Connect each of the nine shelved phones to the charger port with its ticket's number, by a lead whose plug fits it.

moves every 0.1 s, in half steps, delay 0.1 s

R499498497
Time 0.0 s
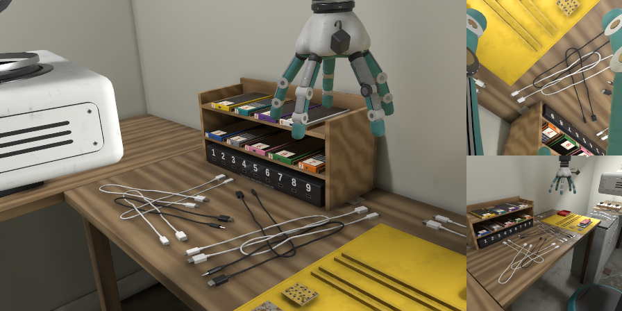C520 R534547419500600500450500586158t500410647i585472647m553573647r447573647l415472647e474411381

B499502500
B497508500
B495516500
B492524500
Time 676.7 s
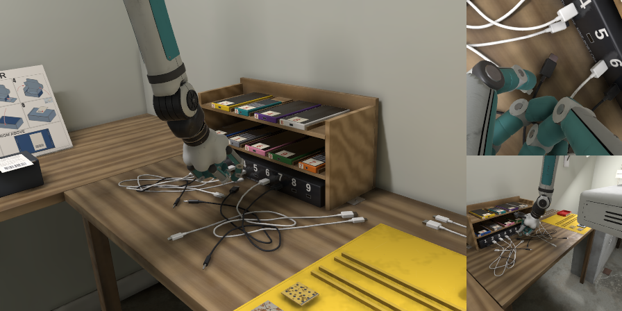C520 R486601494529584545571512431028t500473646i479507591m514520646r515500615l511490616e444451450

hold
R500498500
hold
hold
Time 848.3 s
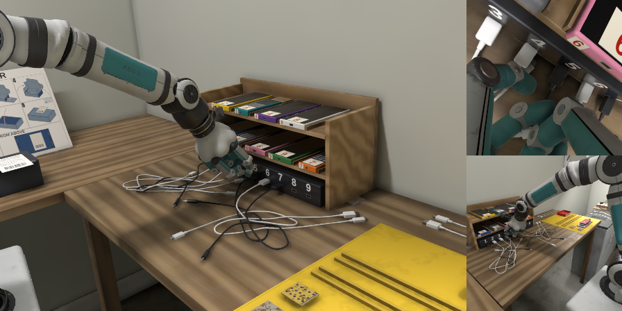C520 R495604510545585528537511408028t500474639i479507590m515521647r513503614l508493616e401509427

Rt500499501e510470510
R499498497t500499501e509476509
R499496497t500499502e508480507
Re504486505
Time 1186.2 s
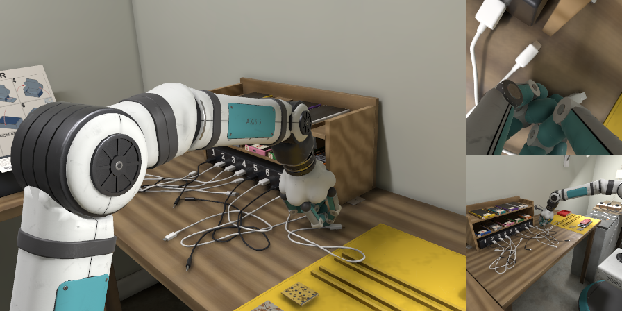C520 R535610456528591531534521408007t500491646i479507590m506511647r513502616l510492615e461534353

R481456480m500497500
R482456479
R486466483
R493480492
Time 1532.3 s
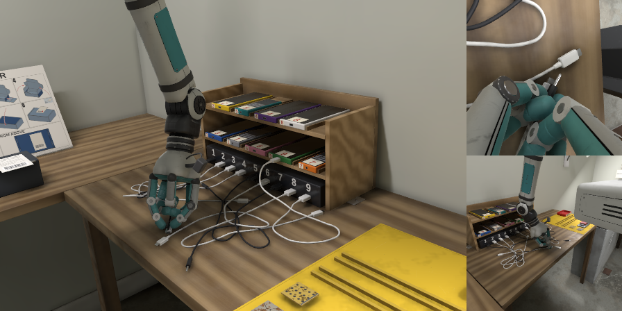C520 R459611462482587453406500535009t500491643i479506592m508512648r514501617l509491618e441462466

Rr500498499
R499500497
hold
Rt500499500m501500500l500500499
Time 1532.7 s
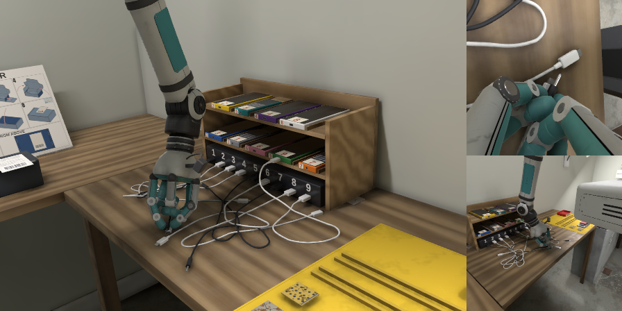C520 R459611462482587453406500535009t500492643i480506592m508512648r515501617l509491618e441462466

Rl500499500
Rm501500500l500501500
Rt500499500l500501500
Rt500499500m501501500
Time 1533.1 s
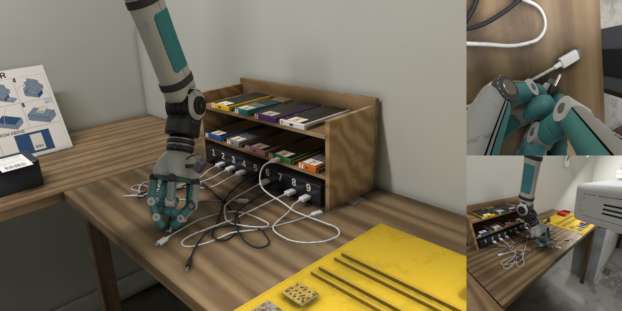C520 R459611462482587453406500535011t500490643i480506592m509512648r515501617l509490619e441462466

Rt500499500
Rt500499500
Rt500499500
Rt500499500m500501500
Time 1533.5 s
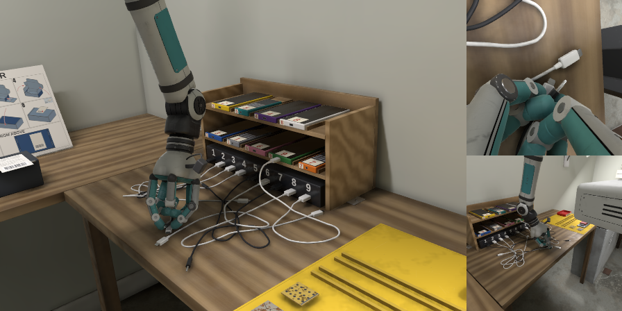C520 R459611462482587453406500535012t500489643i480506592m510513648r515501617l508490619e441462466

Rt500499500
Rt500499500
Rt500499500m501501500
Rt500499500
Rt500496502m500499498r497486485
R500492500t500496502r497485483
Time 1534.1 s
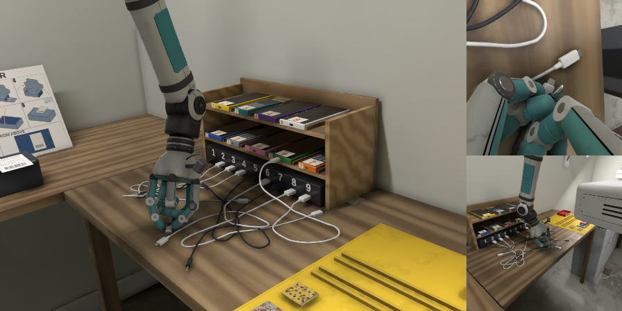C520 R459611462482587453406500535014t500487643i480506592m510514648r515501617l508490619e441462466

R499486502t500496502m499499499r497485483
R498482503499498497500r499487482
R496480507496496495500r500488482
R496484516494490490500r501489482
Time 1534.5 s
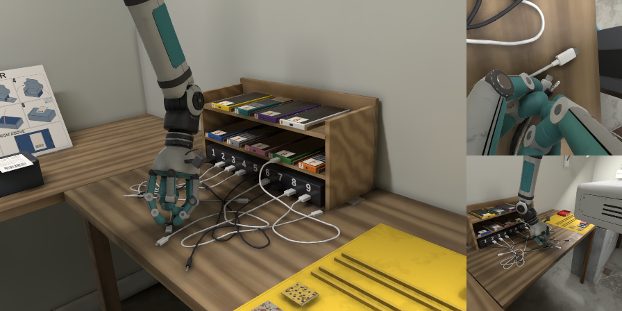C520 R459608463484587452406501534015t500483646i478506589m510513647r511494614l505486623e440461466

R495490522490486485500r501489482
R494494519490488485500
R497498514494492490500r501490482
R500498504498494495500
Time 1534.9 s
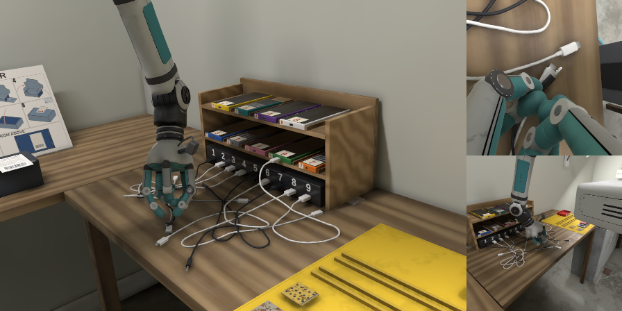C520 R458606468497584446404512525015t500483646i478506587m509513647r511492613l504486624e434460471

R500498500499498497500
R499498497
hold
hold
hold
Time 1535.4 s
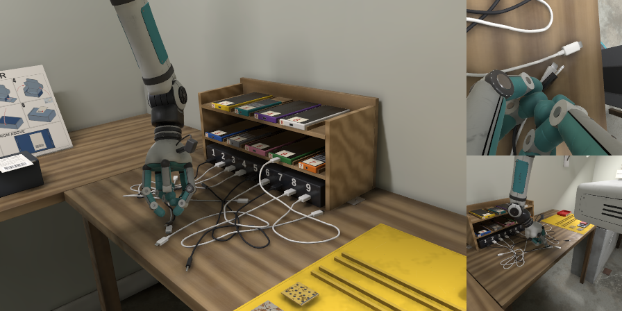C520 R458606468499584445404514524016t500483646i477507585m509513647r510489611l504488624e433460472

Rt500482500m506508499
Rm506508500
Rt500481499m507509500
Rt500484500
hold
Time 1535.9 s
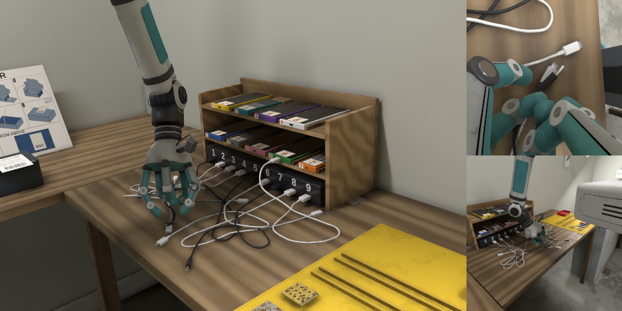C520 R458606468499584445404514524036t500463645i477507585m515521646r510488611l504488624e433460472

Rt500493500r503494484
Rt500497500
Rt500498500
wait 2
Rt500505500m495493500
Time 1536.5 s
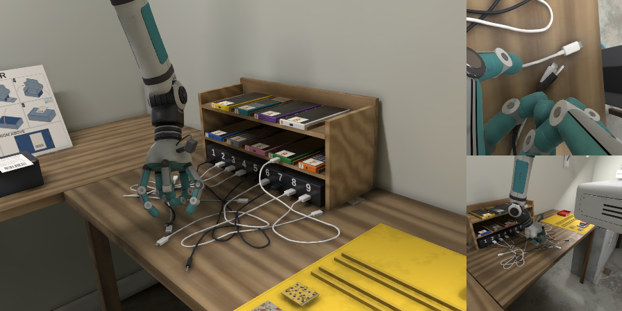C520 R458606468499584445404514524045t500453646i477507585m517523646r510488610l504488624e433460472

Rt500522500
Rt500522500
Rt500517500
Rt500506500
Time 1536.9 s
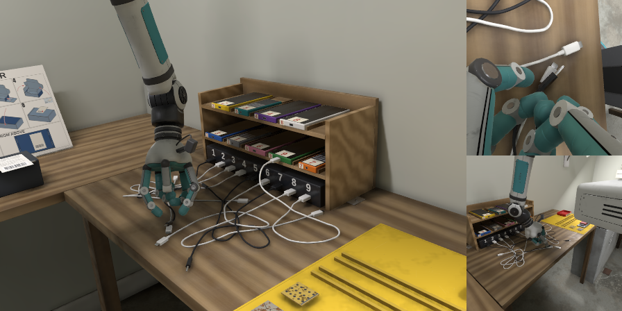C520 R458606468499584445404514524026t500473646i477507585m512517646r510488610l504488624e433460472

Rt500502500
hold
Rt500501500
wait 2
R502502492503506504500t500501499i501500505r501497495
R503504486502510508500
R505508482503514511500r501497495
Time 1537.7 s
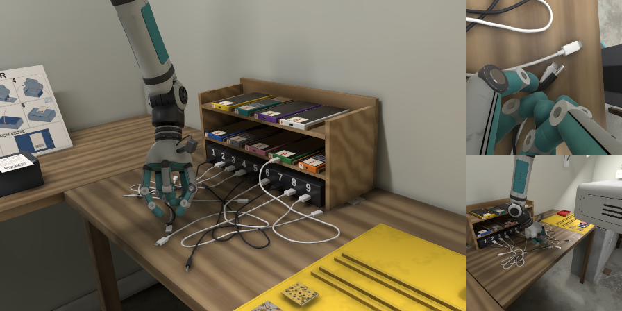C520 R458607468497584446404513525023t500477646i477507585m512516646r510488611l504488624e434460472

R505510482504516509500t500501499r501497495
R502512488503512506500t500501499
R501512494t500501499
R499508497t500501498
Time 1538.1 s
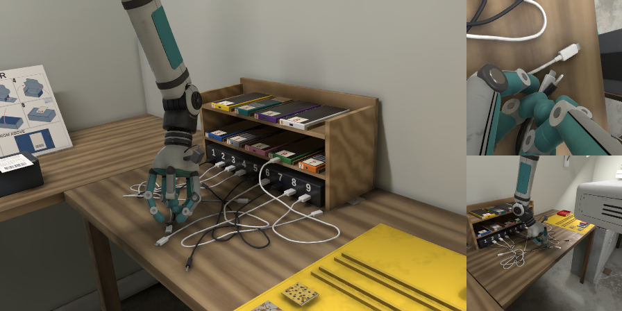C520 R459609465486585449407506535022t500478644i477507585m512516646r510489611l504488625e438463468

R499504497t500502498
R499502497
hold
Rt500498500
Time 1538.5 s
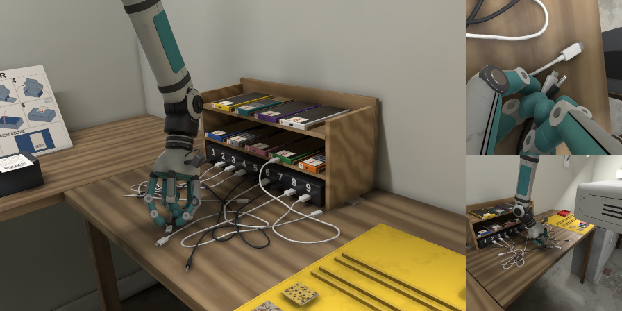C520 R459611465486585449407506535021t500481642i477507585m512516646r510489611l504488625e439464468

Rt500497500
Rt500507498m498498500
Rt500507498
Rt500507498
Rt500507497m499498500
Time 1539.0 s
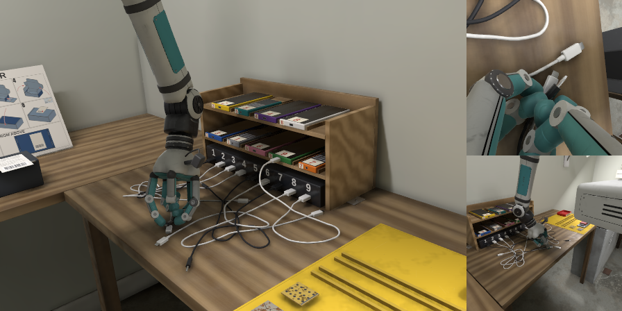C520 R459611465486585449407506535016t500485641i477507585m511515646r510489611l504488625e439464468

Rt500507497m499498500
Rm499498500
Rt500507497m499498500r500497495
Rm498498500
hold
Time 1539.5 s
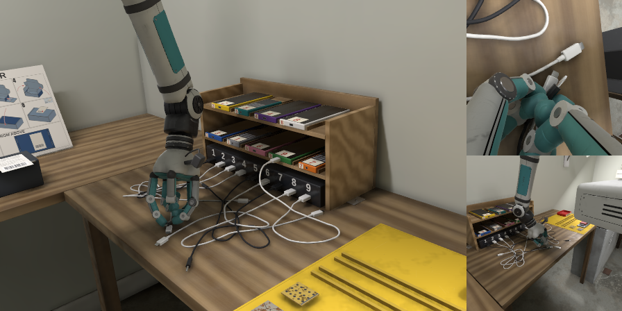C520 R459611465486585449407506535011t500489640i477507585m509512647r510489611l504489624e439464468

Rt500507497m498498500
hold
Rm499498500
Rt500507497m499498500
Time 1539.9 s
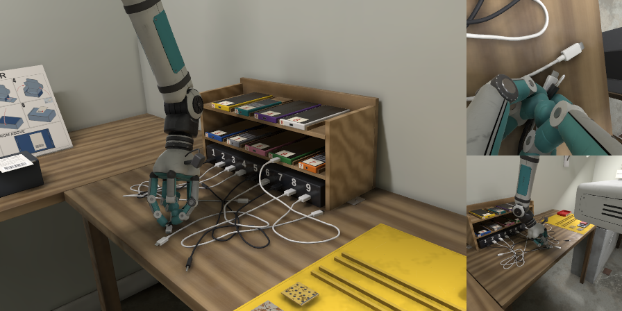C520 R459611465486585449407506535009t500490641i477507585m508511647r510489611l504490624e439464468

hold
R499498497m499498500
R499496497t500507497
R498494495
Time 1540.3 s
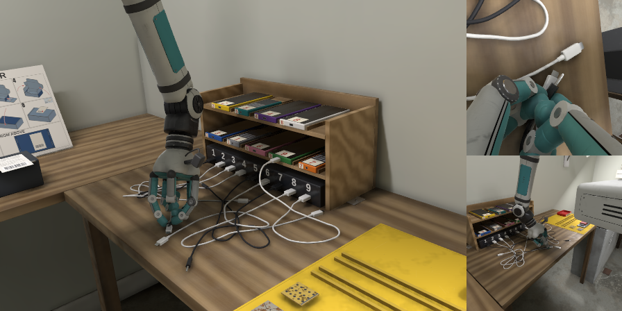C520 R459611465486585449407506535009t500491641i477507585m508511648r510489611l504490624e439464468

R498494492t500506497
R497496489t500506497m499497499
R497498489t500506497
R498500492t500505498
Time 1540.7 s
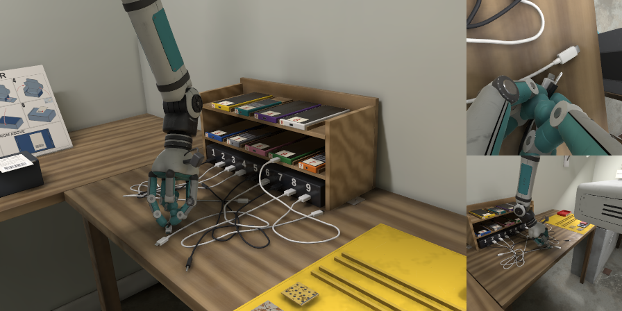C520 R459610463486585449407506535008t500491643i477507585m508510648r510489611l504490624e439463468

R498502495t500506497
R498504495t500504497
R499504497t500503498
R498504499
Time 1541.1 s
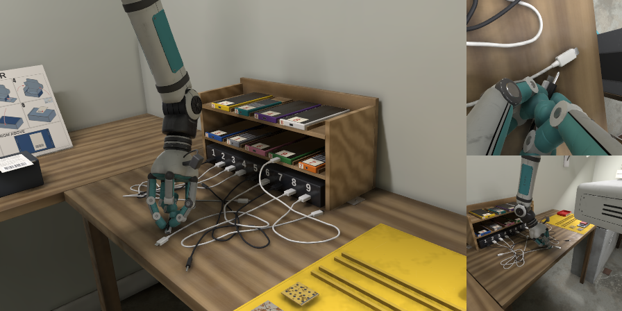C520 R458611463486585449407506535008t500492642i477507585m508510648r510489611l504489624e439463468

R498504499t500504498
R500502500t500505497m498498499
R499502502t500507496
R498502503t500508496
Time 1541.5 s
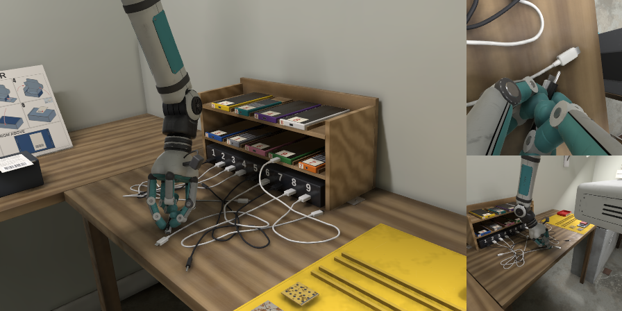C520 R458611463486585449407506535008t500492642i477507585m509510649r510489611l504489624e439464468

R499502506t500507497
R499502506t500504498
R498500503t500503498
R499500502t500503498
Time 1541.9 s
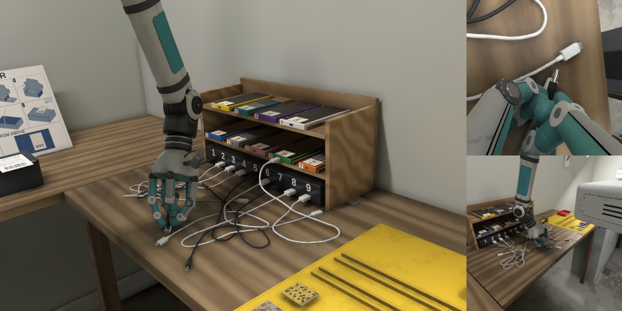C520 R458611465486585449407506536009t500492643i477507585m510510649r510489611l504490624e439464469

R499500502
hold
hold
hold
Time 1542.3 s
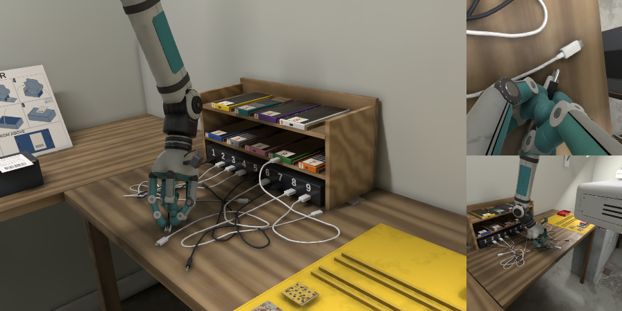C520 R458611465486585449407506536009t500491643i477507585m510510649r510489611l504489624e439464469

hold
Rt500505497
hold
hold
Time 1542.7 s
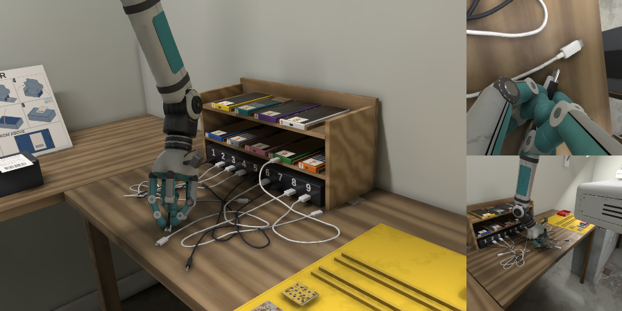C520 R458611465486585449407506536009t500491643i477507585m509510649r510489611l504489624e439464469

hold
Rt500505497
hold
Rt500504498
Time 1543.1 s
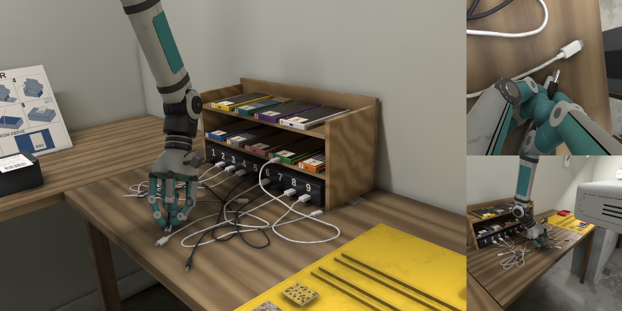C520 R458611465486585449407506535009t500491643i477507585m509511649r510489611l504489624e439464469

Rt500503498
hold
Rt500504498
R499502497
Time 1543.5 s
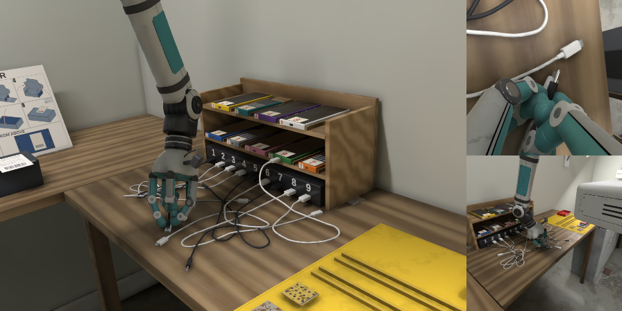C520 R458611465486585449407506535009t500491643i477507585m509511649r510489611l504489624e439464469

hold
R498502499
Rt500506497
R500502500
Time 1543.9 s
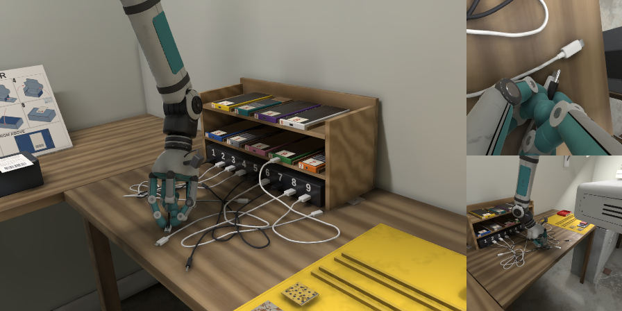C520 R458611465486585449407506535009t500491643i477507585m509511649r510489611l504489624e439465469

R499502502t500508496
R500502504
R500500504
R500500504
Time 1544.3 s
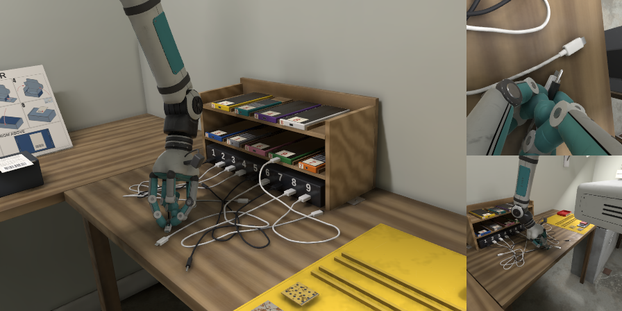C520 R459611466486584448407506535009t500492644i477507585m510511649r510489611l504489624e438465469

Rt500502499m497498499
R499502502
hold
Rt500503498m496498498
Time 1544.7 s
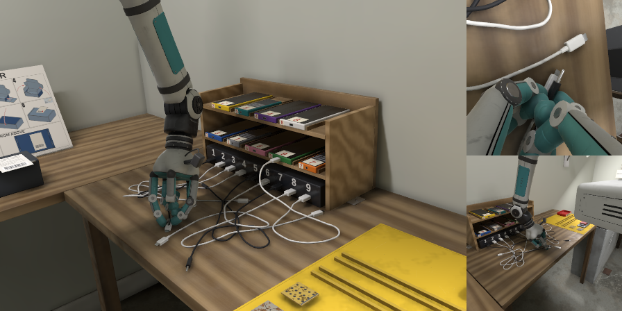C520 R458612467486584448407506535010t500491644i477507585m511511650r510489611l504489624e438465470

Rt500505497
hold
hold
hold
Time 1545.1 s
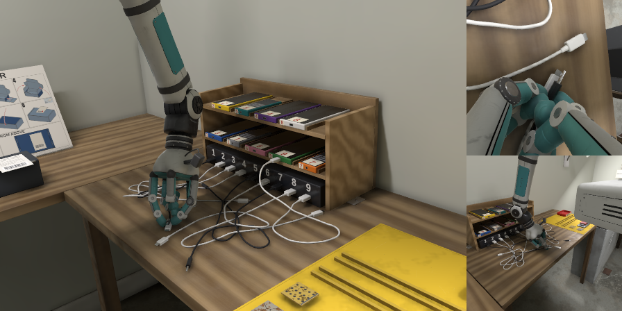C520 R458612467486584448407506535010t500491644i477507585m511511649r510489611l504490624e438466470

R501498498
hold
R499496497t500502498
R499494497t500502499
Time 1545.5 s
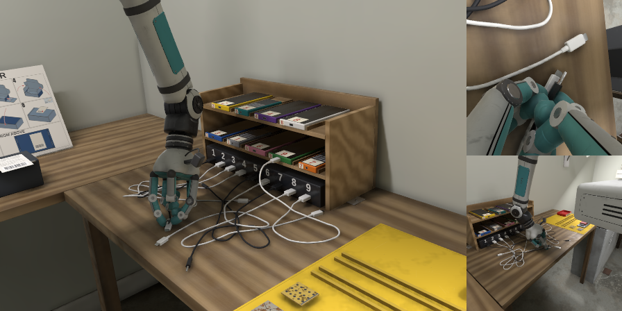C520 R459611467486585449407506535010t500492644i477507585m510511649r510489611l504489624e438465470

R500494496
R500496491t500502499
R500498488
R499498490m498498499
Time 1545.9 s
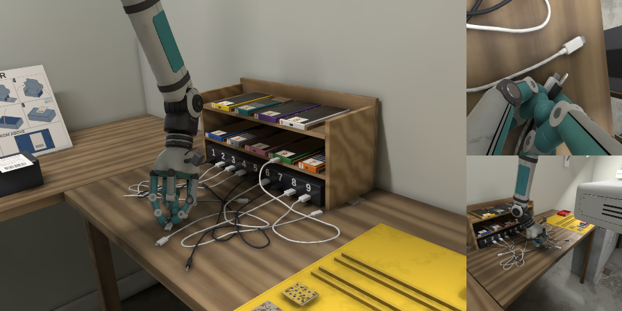C520 R459611466486585449407506535009t500491644i477507585m509511649r510489611l504489624e438464469

R499500493m497498499
R500502496
R499502497
R499502497
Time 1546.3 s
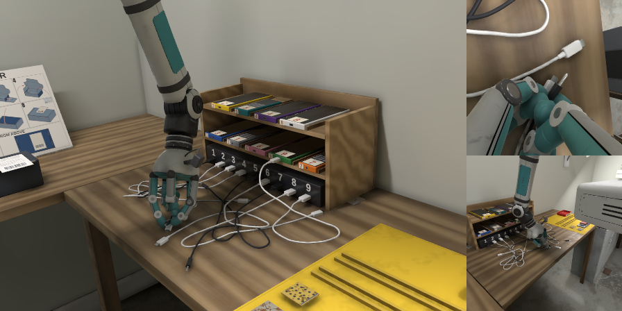C520 R459611465486585449407506535009t500491644i477507585m508512649r510489611l504489624e439464469

hold
Rm497498498
hold
Rt500503498
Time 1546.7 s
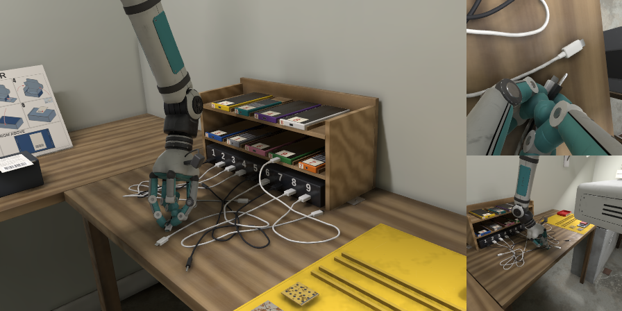C520 R459611465486585449407506535009t500491644i477507585m508512649r510489611l504489624e439465469

hold
Rt500502499i501500502r500499498
Rm498498499
hold
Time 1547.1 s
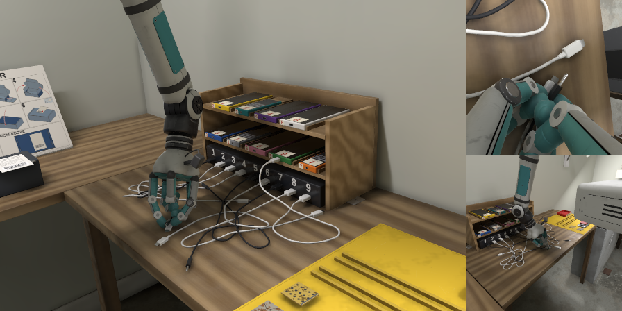C520 R459611465486585449407506535009t500491644i477507584m508512649r510489611l504489624e439465469

Ri500500502
hold
hold
Rt500499500i500500502m501500500
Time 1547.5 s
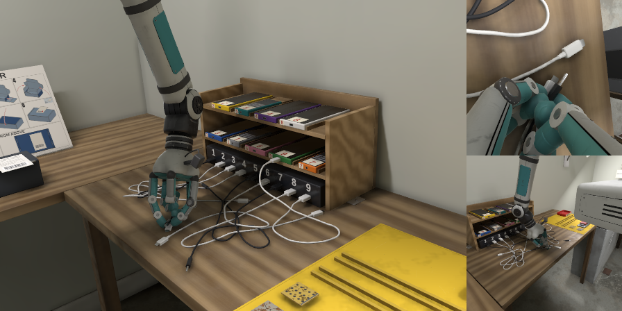C520 R459611465486585449407506535009t500491644i477507584m508512649r510489611l504489624e439465469

hold
Rt500499500
Rt500499500
Rt500499500
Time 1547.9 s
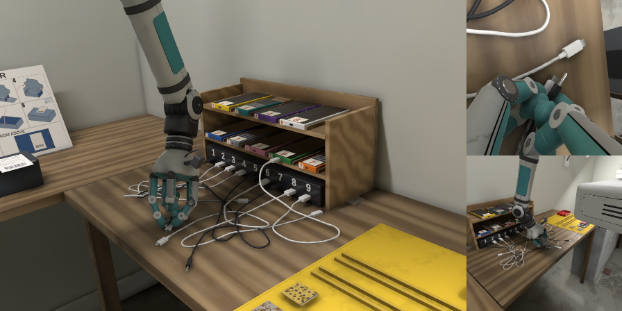C520 R459611465486585449407506535011t500488644i477508583m509512649r510489610l504489624e439465469

Rt500499500
Rt500499500
Rt500499500
Rt500499500
Rt500499500
Rt500499500
Rt500499500
Rt500499500m501501500
Rt500499500
Rt500499500
Rt500499500
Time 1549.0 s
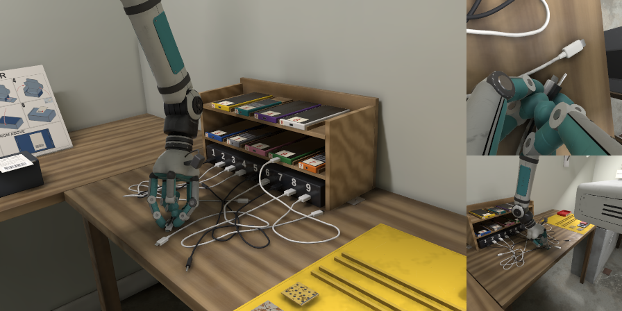C520 R459612465486585449407506535015t500485644i477508583m510513649r510489610l504489624e439465469

Rt500499500m500501500
Rt500499500
Rt500499500
Rt500499500
Rt500499500m501501500
Rt500499500
Rt500499500
Rt500499500
Rt500499500
Rt500499500
R498496499t500499500m501501500
R498494499t500499500
R498490499t500499500
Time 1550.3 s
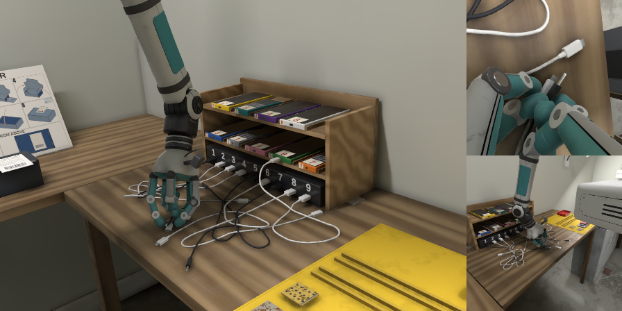C520 R459611466486585449407506535018t500482644i477508583m511515649r510489610l504489624e439465469

R497484501t500499500
R496478511497494496500t500499500m500501500
R496474520496488491500t500499500
R494480524497486489500t500499500
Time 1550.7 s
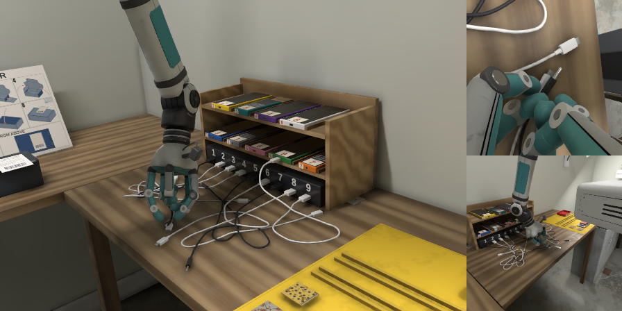C520 R458608468489584447406508532020t500480644i477508583m511516649r510489610l504489624e437462470

R494488519498488492500t500499500m501501500
R496494511498492495500t500499500
Rt500499500
R501498498t500499500
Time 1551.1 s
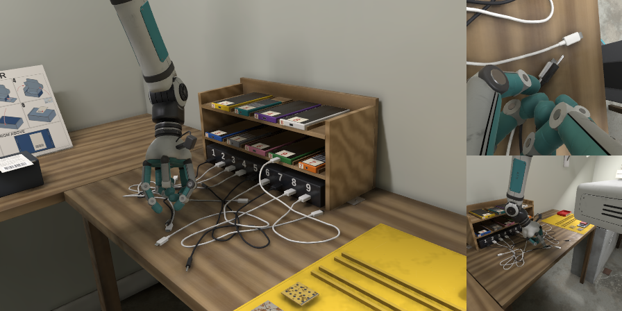C520 R457605471498584445404514525021t500479644i477508583m512517649r510489610l504489624e432460473

Rt500499500
Rt500485501i503499510m506508499r503494483
Rt500484501
Rm506508499
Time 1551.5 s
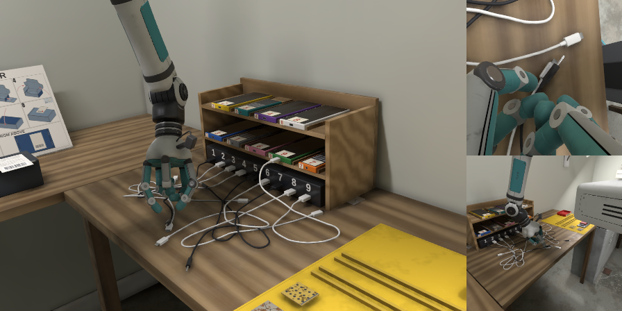C520 R458605471498584445404514525029t500471645i477507584m514520648r510489609l505488624e432460473

Rm505507498
Rm503505499
hold
hold
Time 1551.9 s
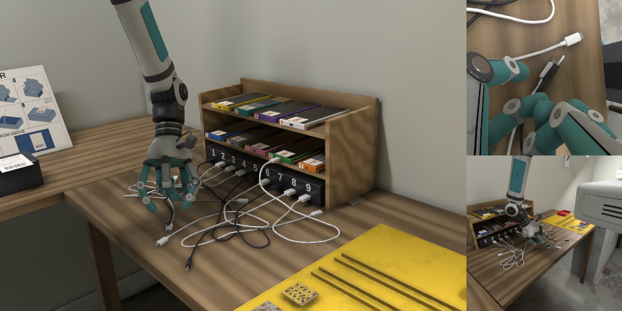C520 R458605471498584445404514525041t500463645i477507584m520527647r510488609l505488624e432460473

Rt500514501m494491501
hold
Rm493490499
Rt500503500m496494499
